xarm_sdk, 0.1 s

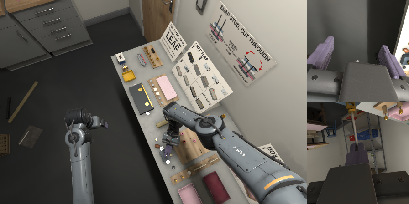R 232 -90 136, -76 37 -53, -44 -90 1, 4. L 420 260 264, 0 0 -100, 0 -100 0, 94. Base. Camera 215 -9 1043, 36 -6 -93, -17 -99 0
right.set_servo_cartesian([232.3, -89.7, 136.3, 179.2, 57.8, -26.9])
right.set_gripper_position(34)
left.set_servo_cartesian([419.8, 260.5, 263.8, -180.0, 0.0, 0.0])
left.set_gripper_position(850)
base.move(0.0, 0.0, 0.0)

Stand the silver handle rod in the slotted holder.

right.set_servo_cartesian([233.5, -88.9, 131.2, 179.7, 58.2, -26.5])
right.set_gripper_position(0)
left.set_servo_cartesian([420.0, 260.3, 263.9, -180.0, 0.0, 0.0])
base.move(-0.1, 0.0, 0.0)
